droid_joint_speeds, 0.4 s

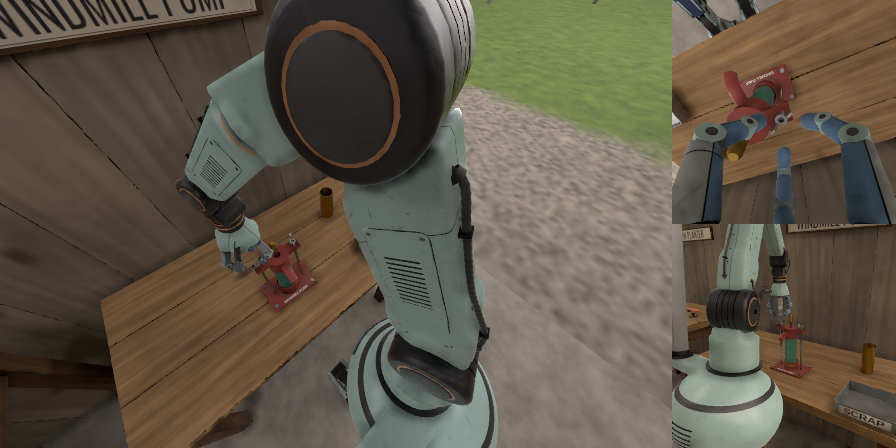R joints -20 13 114 -3 46 -16, 392 148 276, 0 0 -100, 78 62 1, 46, tips 0 -31 147, 26 15 147, -27 16 147. Torso joints 292. Base. Camera 29 162 796, 47 -39 -79, -64 -77 0

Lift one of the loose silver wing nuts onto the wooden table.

[0.02, 0.00, 0.01, 0.01, -0.01, 0.16, 0.68, 0.000, 0.000, 0.000, 0.000, 0.000, 0.000, 0.000, 0.000, 0.000, 0.000, 0.000, 0.000, 0.000]
